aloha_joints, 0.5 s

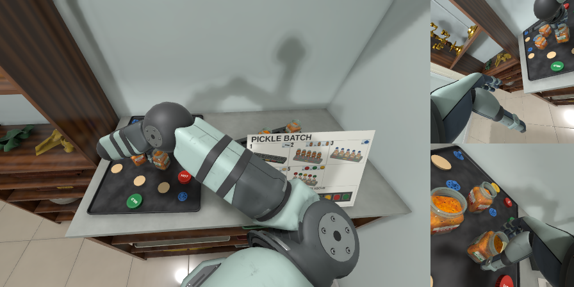R joints 114 -15 26 66 61 -23 43, 599 -127 92, -1 0 -100, 52 -85 -1, 72, tips 13 -3 105, 18 82 105, 3 81 105, -11 82 102. L joints 170 54 55 137 73 -17 -11, 380 230 321, 0 0 -100, -100 0 0, 81, tips 13 10 103, 18 -89 104, 3 -89 105, -11 -90 102. Torso joints 709. Base. Head -39 49. Camera 116 -47 639, 51 -41 -75, -63 -78 0
[2.967, 0.936, 0.967, 2.398, 1.278, -0.303, -0.196, 1.00, 0.013, 0.010, 0.103, 0.018, -0.089, 0.104, 0.003, -0.089, 0.105, -0.011, -0.090, 0.102, 1.988, -0.265, 0.447, 1.147, 1.071, -0.405, 0.743, 0.90, 0.013, -0.003, 0.105, 0.018, 0.082, 0.105, 0.003, 0.081, 0.105, -0.011, 0.082, 0.102, 0.709, 0.000, 0.000, 0.000, -0.676, 0.849]

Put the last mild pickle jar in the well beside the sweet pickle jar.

[2.968, 0.936, 0.967, 2.399, 1.279, -0.303, -0.196, 1.00, 0.013, 0.010, 0.103, 0.018, -0.089, 0.104, 0.003, -0.089, 0.105, -0.011, -0.090, 0.102, 1.918, -0.272, 0.428, 1.121, 1.051, -0.366, 0.770, 0.90, 0.013, -0.003, 0.105, 0.018, 0.082, 0.106, 0.004, 0.081, 0.105, -0.011, 0.082, 0.102, 0.709, 0.000, 0.000, 0.000, -0.674, 0.849]
